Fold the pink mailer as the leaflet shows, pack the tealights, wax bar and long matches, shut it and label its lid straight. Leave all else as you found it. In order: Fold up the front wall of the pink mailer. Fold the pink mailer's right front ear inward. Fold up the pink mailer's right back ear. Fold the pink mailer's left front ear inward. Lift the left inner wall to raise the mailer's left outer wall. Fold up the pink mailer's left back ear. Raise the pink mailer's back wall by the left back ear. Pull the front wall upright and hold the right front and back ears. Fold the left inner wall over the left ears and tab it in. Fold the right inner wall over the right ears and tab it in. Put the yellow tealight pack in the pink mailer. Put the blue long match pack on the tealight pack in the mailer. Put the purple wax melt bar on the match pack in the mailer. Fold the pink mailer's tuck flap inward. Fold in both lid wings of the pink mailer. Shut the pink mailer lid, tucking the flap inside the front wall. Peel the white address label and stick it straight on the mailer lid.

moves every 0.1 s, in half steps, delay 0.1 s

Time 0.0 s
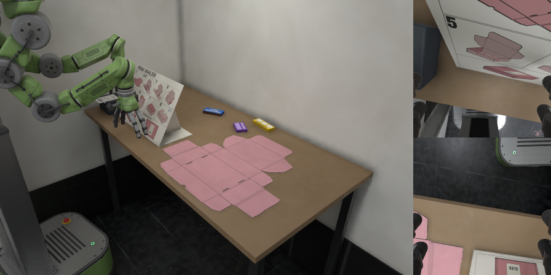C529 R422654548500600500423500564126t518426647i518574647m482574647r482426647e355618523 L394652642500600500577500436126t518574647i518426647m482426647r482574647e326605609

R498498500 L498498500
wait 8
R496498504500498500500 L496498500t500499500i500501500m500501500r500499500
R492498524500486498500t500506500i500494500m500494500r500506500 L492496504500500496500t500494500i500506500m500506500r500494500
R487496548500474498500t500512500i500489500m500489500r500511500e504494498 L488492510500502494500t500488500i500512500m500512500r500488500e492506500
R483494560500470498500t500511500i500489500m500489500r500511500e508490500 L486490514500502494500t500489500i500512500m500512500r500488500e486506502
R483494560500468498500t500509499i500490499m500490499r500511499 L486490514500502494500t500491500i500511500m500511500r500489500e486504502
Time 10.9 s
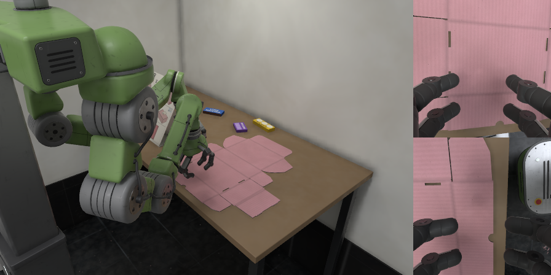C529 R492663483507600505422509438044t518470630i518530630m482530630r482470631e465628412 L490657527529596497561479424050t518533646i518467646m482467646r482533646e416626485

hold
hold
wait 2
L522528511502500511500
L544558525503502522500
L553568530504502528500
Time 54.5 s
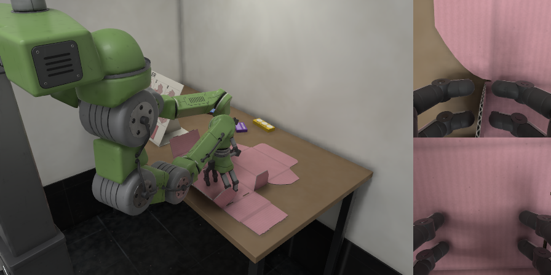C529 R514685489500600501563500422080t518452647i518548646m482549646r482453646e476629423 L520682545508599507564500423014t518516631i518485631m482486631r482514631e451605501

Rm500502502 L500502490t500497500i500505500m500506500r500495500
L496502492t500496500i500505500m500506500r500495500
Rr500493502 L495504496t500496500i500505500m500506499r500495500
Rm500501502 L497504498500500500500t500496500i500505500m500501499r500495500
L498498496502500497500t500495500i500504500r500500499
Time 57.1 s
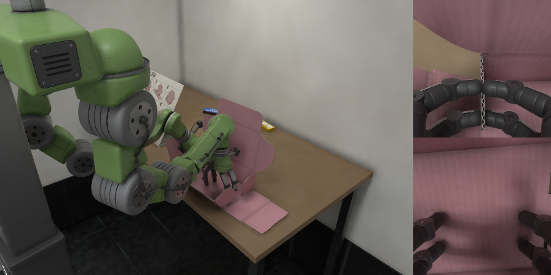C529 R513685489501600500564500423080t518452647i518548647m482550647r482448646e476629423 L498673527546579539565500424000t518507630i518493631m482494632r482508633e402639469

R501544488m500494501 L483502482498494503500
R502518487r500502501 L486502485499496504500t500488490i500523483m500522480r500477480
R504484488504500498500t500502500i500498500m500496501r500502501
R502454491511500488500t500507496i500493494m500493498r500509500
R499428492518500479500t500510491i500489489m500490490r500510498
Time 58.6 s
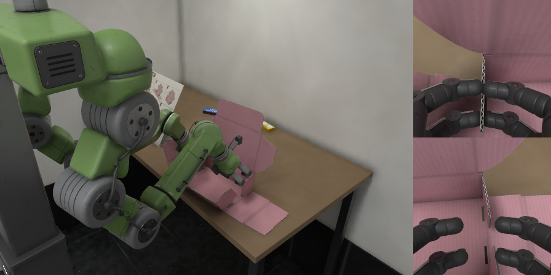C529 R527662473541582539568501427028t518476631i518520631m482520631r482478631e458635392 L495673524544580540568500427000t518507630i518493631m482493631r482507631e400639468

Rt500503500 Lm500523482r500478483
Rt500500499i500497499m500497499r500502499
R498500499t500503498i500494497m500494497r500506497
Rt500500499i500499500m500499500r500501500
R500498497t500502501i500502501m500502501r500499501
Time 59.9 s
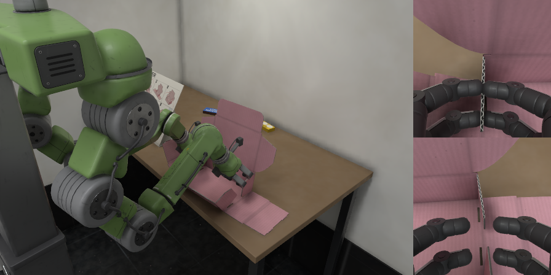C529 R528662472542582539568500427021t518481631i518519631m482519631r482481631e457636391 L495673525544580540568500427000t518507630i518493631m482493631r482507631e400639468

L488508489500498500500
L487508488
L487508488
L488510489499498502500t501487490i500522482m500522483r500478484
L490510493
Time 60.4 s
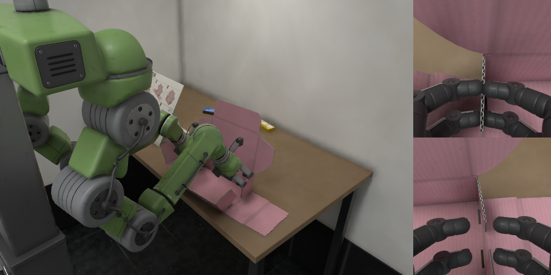C529 R528662472542582539568500427021t518481631i518519631m482519631r482481631e457636391 L493673522544580541569500427000t518507629i518493630m482494632r482507632e397640466

hold
hold
hold
R491512486501496498500
R486524472501492498500
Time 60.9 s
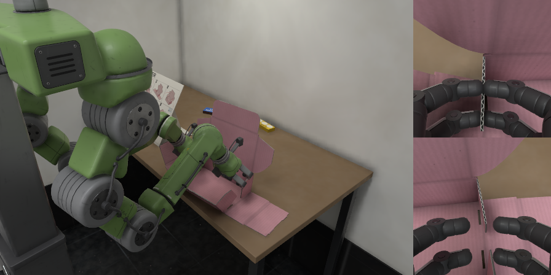C529 R528662472542582539568500427021t518481631i518519631m482519631r482481631e457636391 L493673522544580542569500428000t519507629i518493630m482494632r482507632e396640466

R483530467500490500500
R483528470500488500500
R489516482
hold
hold
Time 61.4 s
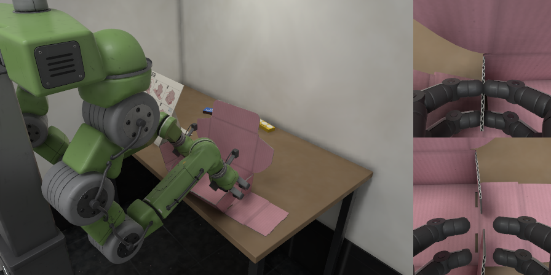C529 R524668465539581543574500433021t518481631i518519631m482519631r482481631e450636383 L492673522544580542569500428000t519507629i518493630m482494632r482507632e396640466

Rt500503500i500497500m500497500r500503500
Rt500505500i500495500m500495500r500505500
Rt500505500i500495500m500495500r500505500
Rt500504500i500495500m500495500r500505500
Rt500503500i500495500m500495500r500505500
Rt500503500i500495500m500495500r500505500
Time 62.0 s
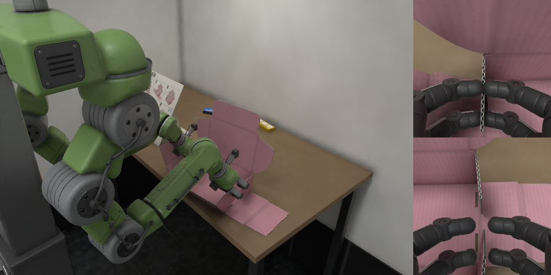C529 R524668465539581543574500433010t518487631i518513631m482513631r482487631e450636383 L492673522544580542569500428000t519507629i518493630m482494632r482507632e396640466

Rt500503500i500495500m500495500r500505500
Rt500504500i500495500m500495500r500505500
R498500499t500504500i500495500m500495500r500505500
Rt500504500i500496500m500500499r500500499
Rt500504500m500500499r500500499
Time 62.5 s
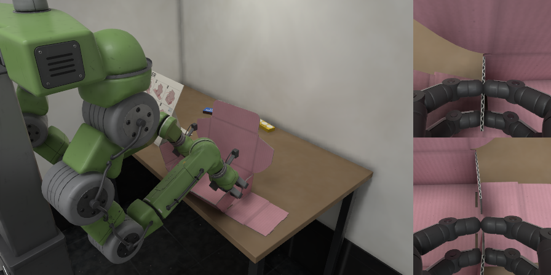C529 R524668465539581543574500433000t518492631i518506631m482508632r482492632e450636383 L492673522544580542569500428000t519507629i518493630m482494632r482507632e396640466

Rt500503497i500494496m500493496r500507496
Rt500500498i500497497m500495498r500505498
Rt500501498i500496497m500494498r500506498
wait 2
R500502503
R510506513
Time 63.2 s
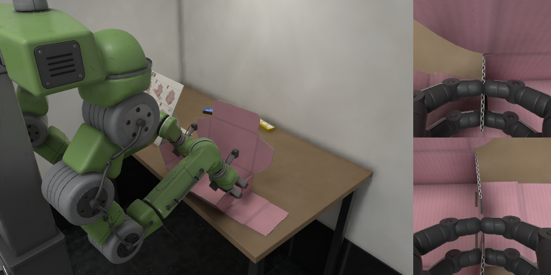C529 R524668465539581543574500433000t518493630i518505630m482508631r482492631e450636383 L492673522544580542569500428000t519507629i518493630m482494632r482507632e396640466

R520512523
R525516526t500501499
R525520526
R522522524
R519526522
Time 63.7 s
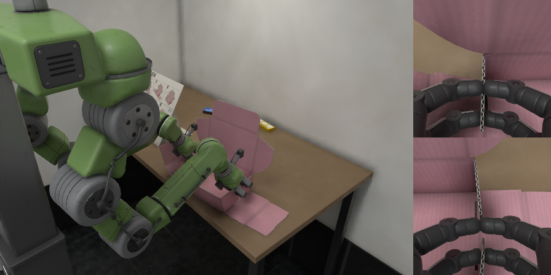C529 R529672471539582543574500433000t518492630i518505630m482508631r482493631e455638389 L492673522544580542569500428000t519507629i518493630m482494632r482507632e396640466

R510528513i500498499
R502526504 L498508499
R498524499t500507496i500492497m500487492r500513492
Rt500513492i500484491m500480485r500520486
Rt500516490i500480488m500476482r500523482
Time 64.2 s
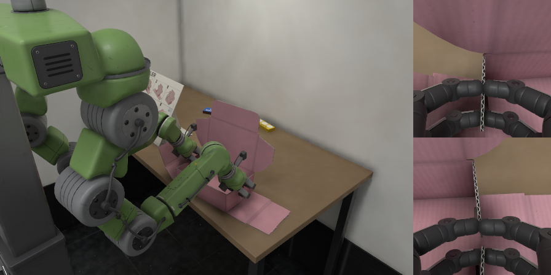C529 R532675474540580544574500433000t518491630i518504627m482508631r482493631e457639391 L492674521544580542569500428000t519507629i518493630m482494632r482507632e396640466

hold
R500520500t500515491
Lt499490493i500518488m500517488r500482488
Lt500496498i500507497m500506497r500493497
Lt500501500i500500501m500499500r500501500
Lt500502500i500499500
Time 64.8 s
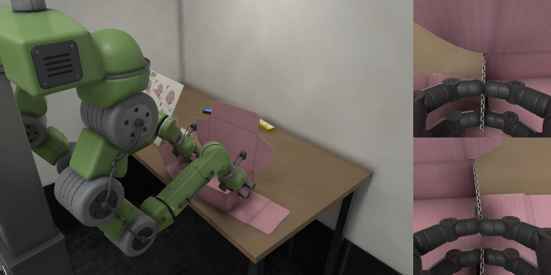C529 R532675474540580544574500432000t518493629i518504627m482507631r482493631e457639391 L492674521544580542569500428000t518508629i518494630m482494632r482508633e396640466

Lt500502500i500498500m500498499r500502499
Lt500503500i500497500m500498499r500502499
Lt500506501i500494500m500493499r500507499
Lt500510501i500489500m500488499r500511499
Lt500507501i500491500m500490499r500509499
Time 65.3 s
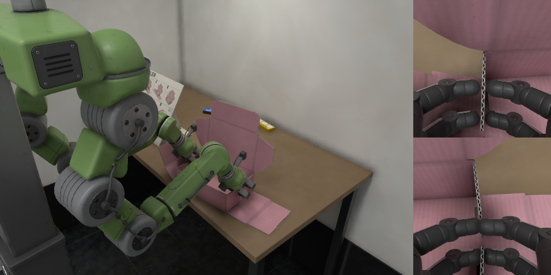C529 R532675474540580544574500432000t518493629i518504627m482507631r482493631e457639391 L492675521543580541569500428008t519513630i518489630m482489631r482513632e396640466

Lr500505499
Lm500498500
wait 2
Lr500499500
L500496500
L490466493497500500500
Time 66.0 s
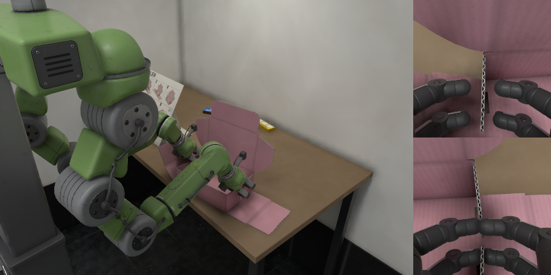C529 R532675474540580544574500432000t518493629i518504627m482507631r482493631e457639391 L492674521543580541569500428022t519519630i518481630m482481631r482519631e396640466

L478436489493500502500
L468430496482500504500
L461434508471498506500
L458442516465498506500
Re502504501 L454452521465500506500e518462526
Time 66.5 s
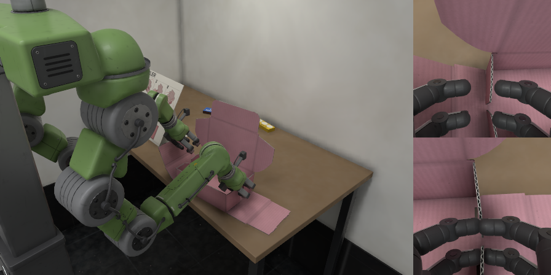C529 R532675474540580544574500432000t518493629i518504627m482507631r482493631e457639391 L483658520541587529570490429022t519519630i518481630m482480631r482519630e397636467

L450466527465500506500
L443482535465500506500
L441494541467500507500
L445500543470500507500
L467502527479498504500
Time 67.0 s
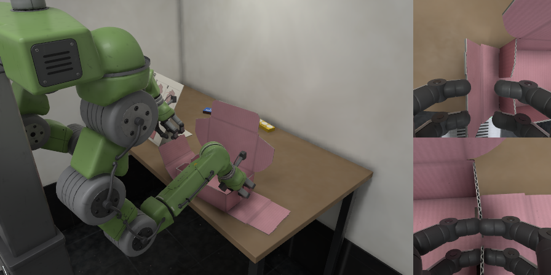C529 R532675474540580544574500432000t518493629i518504627m482507631r482493631e457639391 L468652528537593500571472435022t519519630i518481630m482480631r482519630e400628475

L490502510
hold
hold
hold
hold
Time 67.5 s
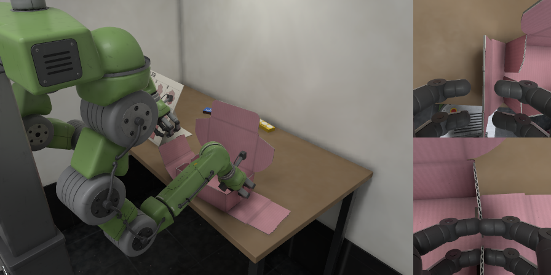C529 R532675474540580544574500432000t518493629i518504627m482507631r482493631e457639391 L465652530536593494571469437022t519519630i518481630m482480631r482519630e400625478

L503502502
hold
L504502501
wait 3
L479512522507500508500
L455526539512500514500
L459546534
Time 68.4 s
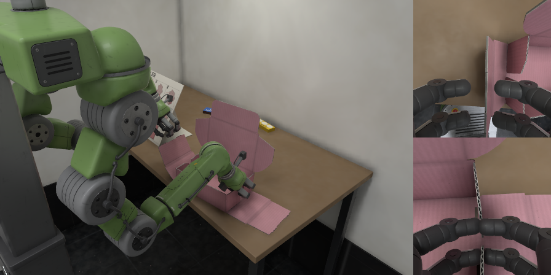C529 R532675474540580544574500432000t518493629i518504627m482507631r482493631e457639391 L463653532534594496572472437022t519519630i518481630m482481631r482519630e400625478

L476566522502500504500
L493578510
L507580498498500499500
L528552479495500494500
L546520462493500490500
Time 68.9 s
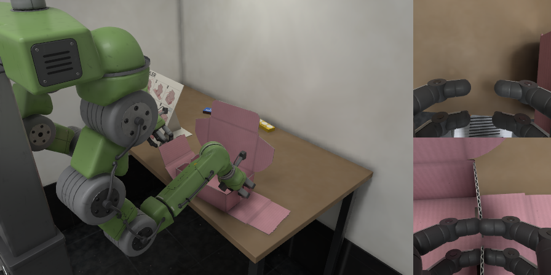C529 R532675474540580544574500432000t518493629i518504627m482507631r482493631e457639391 L457670537530595498573476436022t519519630i518481630m482481631r482519630e398631476

L555506454493500490500
L555504454492500491500
L551488459491500488500
L546474462491500488500
L546472462492500491500r500501500
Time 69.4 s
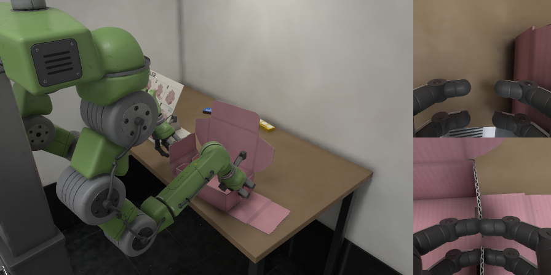C529 R532675474540580544574500432000t518493629i518504627m482507631r482493631e457639391 L470672526539592492570465438022t519519630i518481630m482481631r482518630e398634474

L549478462493500492500
L551488459
L549496459
L534502471
L521506486r500502501
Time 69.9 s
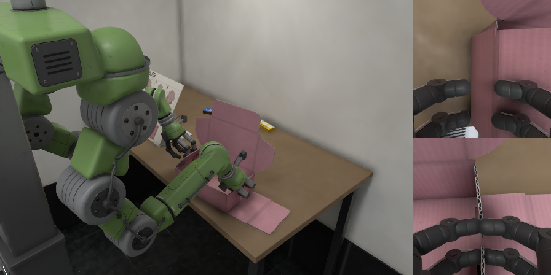C529 R532675474540580544574500432000t518493629i518504627m482507631r482493631e457639391 L483667514544589488568458440022t519519630i518481630m482481631r482518630e401634474

L513512492r500504502
L512516494500498500500r500506504
L509526494509496502500r500507505
L505532496515496504500r500508506
L504530498512496504500r500509508
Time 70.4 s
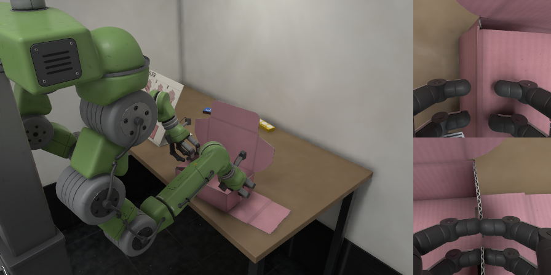C529 R532675474541580544574499433000t518493629i518504627m482507631r482493631e457639391 L486668512544589490569459440022t519519630i518481630m482481631r482515626e401634473

L503522500r500509508
Lr500506507
Lr500502504
Lr500499502
Lr500496501
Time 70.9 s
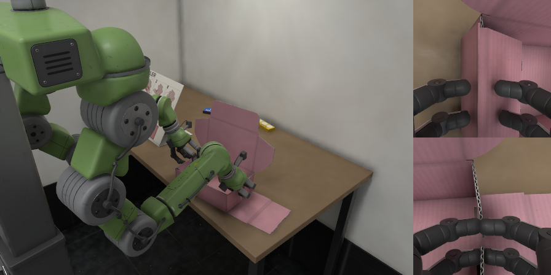C529 R532675474540580544574500432000t518493629i518504627m482507631r482493631e457639391 L487671511543590495570463439022t519519630i518481630m482481631r482526634e400635471

Lr500495500
L499510502503500502500r500493499
L499522502515498506500r500493499
L498534499527494510500r500492498
L498538499532494511500
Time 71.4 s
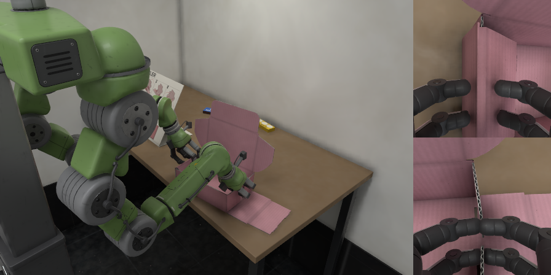C529 R532675474540580544574500432000t518493629i518504627m482507631r482493631e457639391 L487672511542591499571467438022t519519630i518481630m482480631r482523633e400636470

L499538502533496510500r500492498
L498540503534496511500r500492498
L496542502534498511500t500498500i500502500m500503500r500494498
L495538506529500512500t500496500i500505500m500505500r500496498
L494534511522500511500t500501500i500501500m500501500
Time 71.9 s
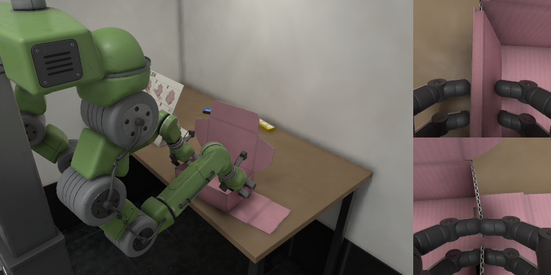C529 R532675474540580544574500432000t518493629i518504627m482507631r482493631e457639391 L487680511534590528576492435022t519519630i518481630m482481631r482525633e396638466

L492530514514500508500t500494497i500509496m500509496r500485494
Lt500488494i500517490m500517490r500476489
L490524513t500484491i500522486m500522486r500470484
Lt500485492i500521488m500520488r500471485
hold
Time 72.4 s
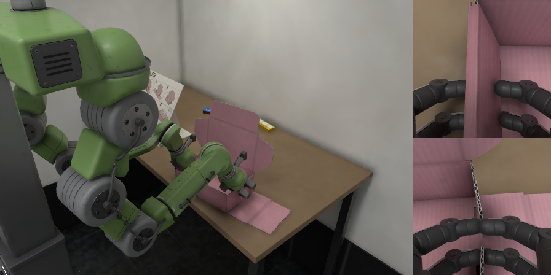C529 R532675474540580544574500432000t518493629i518504627m482507631r482493631e457639391 L487682512531588537576501435019t519519629i518483629m482484629r482525631e396639465

hold
L495522514510500497500t500488495i500516492m500515492r500476489
L498526516517500490500t500490496i500514494m500513494r500479491
L498538516517500490500t500491496i500512494m500511495r500481492
R497522500 L498550513515500494500t499493496i500511495m500510496r500483494
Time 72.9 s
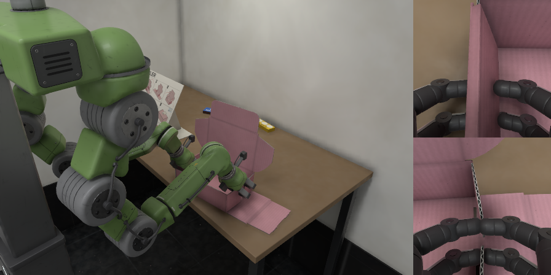C529 R532675474540580544574500432000t518494629i518504628m482507631r482493631e457639391 L488682513535584541576501435017t519517630i518484629m482485628r482524629e393640464

L496552512t499494497i500510495m500509497r500484496
Lt500495499i500509497m500508498r500486499
Lt500496499i500507498m500507499r500488499
L493548512504500505500t500497499m500506499r500489499
Lt500497500i500506499r500489499
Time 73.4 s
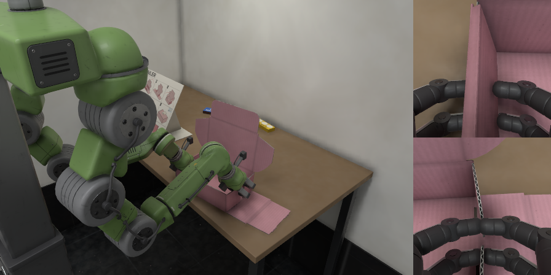C529 R532675474541580544573500432000t518494629i518504628m482507631r482493631e457639391 L488683513539580546576500435018t519517628i518483628m482483628r482523628e391640464

Lt500498500m500505499r500490499
Li500506499
L492544511
hold
hold
Rt500507496i500489494m500487492r500513492
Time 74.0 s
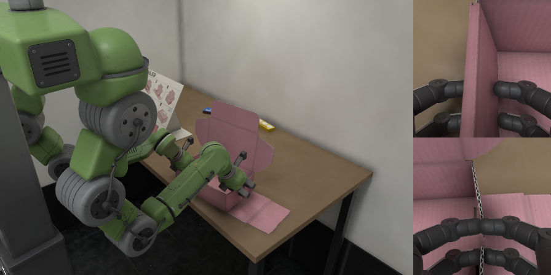C529 R532675474541580544573500432000t518494629i518504628m482507631r482493631e457639391 L488683513539580546576501435019t518517628i518483628m482483628r482524629e391640464

Rt500500499i500499500m500499500r500501500
Rt500499500i500501500m500501500r500499500
Rt500498500m500502500r500498500
Rt500498500i500502502m500502500r500498500
Rt500498500i500504503m500503500r500497500
Rt500492502i500513504m500509499r500491499
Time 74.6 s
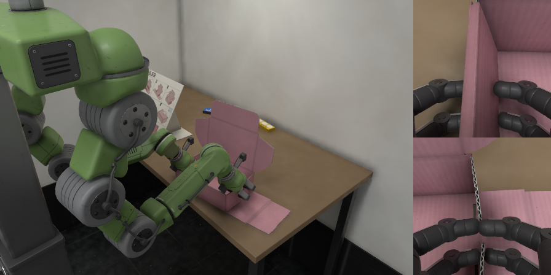C529 R532677473540581543574500432000t518491629i518504625m482509631r482491631e457640391 L488684513538580546576501435019t518518629i518483628m482483628r482524630e392641464

Rt500485501i500523505m500513499r500487499
Rt500482502i500532506m500517500r500483500
Rt500486500i500532505m500514500r500486500
Rt500493500i500524503
Ri500502501
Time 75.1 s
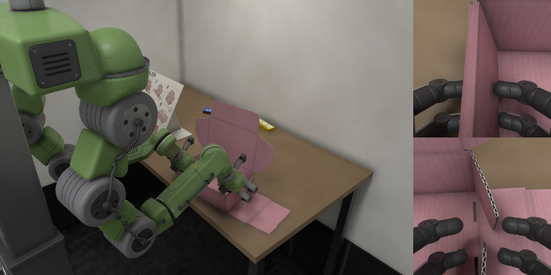C529 R532678473539581543574500433043t518473631i518532630m482526631r482474631e457640391 L488684513538580546576502435019t518518629i518483628m482483628r482524630e392640464

Ri500492500
Ri500489500
R500486503494498505500
R497458498484496515500
R493440492476496522500
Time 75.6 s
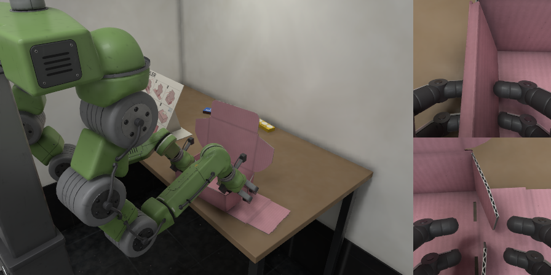C529 R532676473538582542574500433045t518470631i518531631m482530631r482470631e457639392 L488684513538580546576502435019t518518629i518483628m482483628r482524630e392640464

R491434486472498524500
R490446487477500520500
R495474496
R500496503
hold
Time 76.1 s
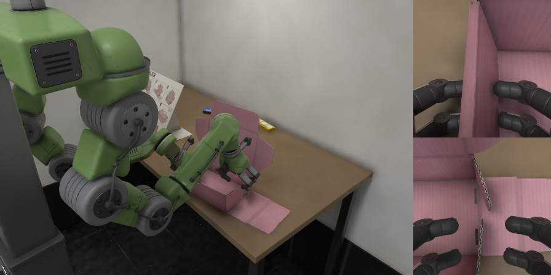C529 R529662469523593527575500434044t518470631i518530631m482530631r482470630e466632401 L488684513538580546576502435019t518518629i518483628m482483628r482524630e392640464

hold
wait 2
R504504508
R506506512
hold
hold
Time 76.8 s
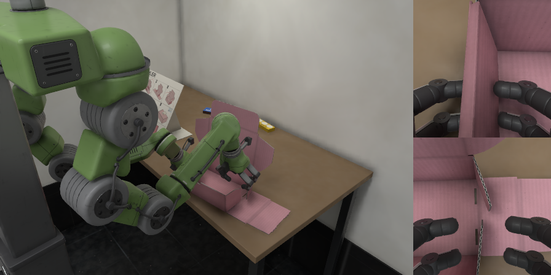C529 R529663469523594527575500434044t518470631i518530631m482530631r482470630e466632401 L488684513538580546576502435019t518518629i518483628m482483628r482524630e392640464

hold
L491522516498502506500t500496499i500508498m500507498r500487496
L491506518492502511500t500491497i500515494m500514495r500480492
R501502506 L493504512489500512500t500486494i500520489m500520489r500474486
L493504502486500512500r500474485
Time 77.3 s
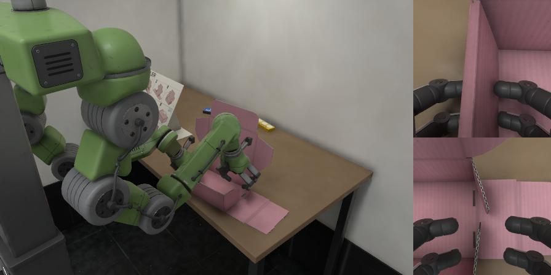C529 R529663470523594527575500434044t518470631i518530631m482530631r482470630e466632401 L488684515534584543576502435019t518518629i518483628m482483629r482523631e393640464

L491504498491500508500m500520488
L492506497496500505500
Lm500520487
hold
L494506501
